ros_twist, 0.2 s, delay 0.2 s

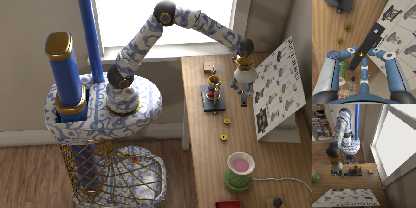R 585 -37 213, 16 -1 -99, 97 -19 16, 22, tips 0 -24 147, 13 10 145, -14 10 145. Base. Camera 179 -1242 1537, 1 66 -75, 100 -4 -2

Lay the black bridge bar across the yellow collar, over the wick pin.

twist: {linear: {x: -0.121, y: 0.229, z: 0.039}, angular: {x: -0.01, y: 0.01, z: 0.28}}
gripper: {position: 0.008}
thumb: {thumb_x: 0.000, thumb_y: 0.000, thumb_z: 0.000}
index: {index_x: 0.000, index_y: 0.000, index_z: 0.000}
middle: {middle_x: 0.000, middle_y: 0.000, middle_z: 0.000}
cmd_vel: {linear: {x: 0.000, y: 0.000}, angular: {z: 0.00}}
